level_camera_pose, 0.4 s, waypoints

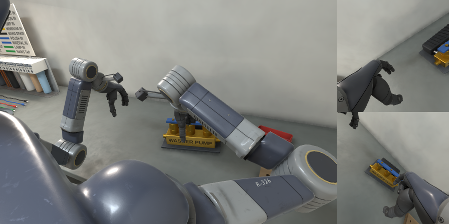R 11 403 559, 0 100 1, 24 -1 97, 47, tips 15 4 123, 15 90 124, 6 43 74, -10 40 66, -21 39 59. L -244 417 767, 0 100 0, -31 0 -95, 70, tips 15 -4 124, 23 -89 125, 7 -89 125, -10 -40 66, -21 -39 60. Base. Camera 594, -6 51 86, 99 11 0
R503601390500600501524499597047t500500500i500500500m500500500r500500500l500500500 L439604442500600500469500405070t500500500i500500500m500500500r500500500l500500500 B500500500

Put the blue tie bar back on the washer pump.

R503601389500600500525500597047 Ll500500499
